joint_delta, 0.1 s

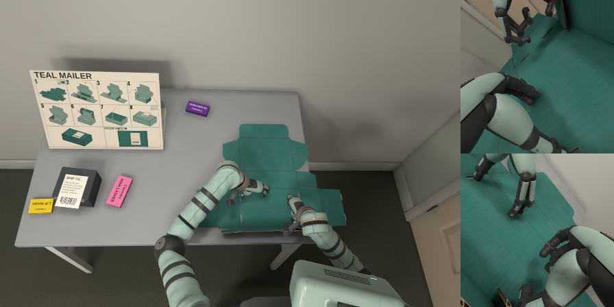R joints 39 13 -29 122 53 -134 87, 471 -62 820, 0 0 -100, 100 10 0, 28, tips 14 11 91, 13 67 92, 5 37 63. L joints 58 32 -34 85 102 -89 -16, 545 60 794, 2 -3 -100, -9 100 -3, 70, tips 12 2 105, 18 -81 106, 3 -80 106. Torso joints 169. Base. Camera 79 243 1974, 47 -8 -88, -3 -100 7

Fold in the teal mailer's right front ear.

R501503500497498506497501t500500500i499500500m501500500 L496493495485494502490497t502496500m500498502 T499 B500500500
